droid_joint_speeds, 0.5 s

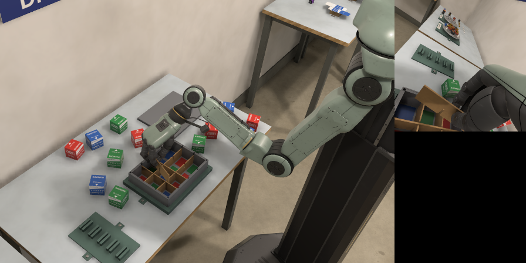R joints 65 16 100 35 -90 -54, 425 -426 131, 10 -6 -99, 99 -6 10, 0, tips 20 46 148, 31 63 149, 8 64 149, -13 51 68. Torso joints 699. Base. Camera 987 362 1189, -50 -53 -69, -78 62 9

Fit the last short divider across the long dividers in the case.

[0.37, 0.08, -0.15, 0.30, -0.51, -0.74, 1.00, 0.000, 0.000, 0.000, 0.000, 0.000, 0.000, 0.000, 0.000, 0.000, 0.000, 0.000, 0.000, 0.000, 0.000, 0.000, 0.000]
